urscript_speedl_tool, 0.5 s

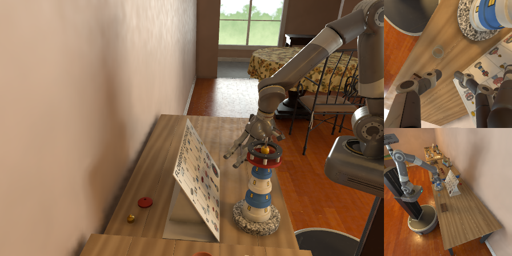R 257 588 986, -8 99 13, -84 0 -54, 28, tips 0 -27 175, 30 125 157, 0 25 178, -30 122 160. Base. Camera 759, 0 43 90, 100 -1 0

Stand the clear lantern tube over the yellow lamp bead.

speedl(in_tool([0.037, -0.075, 0.144, 0.03, -0.03, 0.22]), a=5)
rq_move(208)
set_thumb([0.000, 0.000, 0.000])
set_index([0.000, 0.000, 0.000])
set_middle([0.000, 0.000, 0.000])
set_ring([0.000, 0.000, 0.000])
set_base([0.000, 0.000, 0.000])
